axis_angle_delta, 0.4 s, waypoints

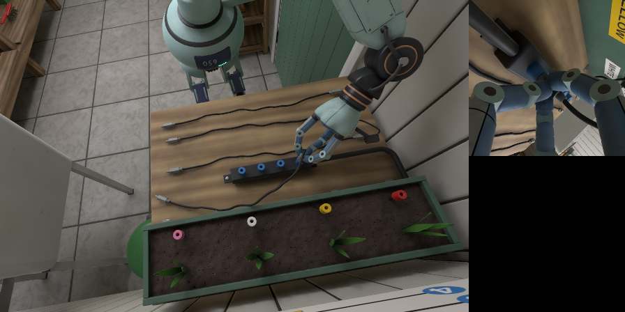R 576 120 846, 28 -63 -72, 21 -69 69, 0, tips 0 -3 140, 11 2 144, -10 3 144. Base. Camera 747 -68 1353, -40 4 -92, 28 96 -8

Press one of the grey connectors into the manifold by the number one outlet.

position: 0.0 0.0 0.2; gripper: 1.3; thumb: 0.0 0.9 -0.6; index: -2.7 -1.1 -2.0; middle: 2.7 -1.2 -2.0
base: 0.0 0.0 0.0
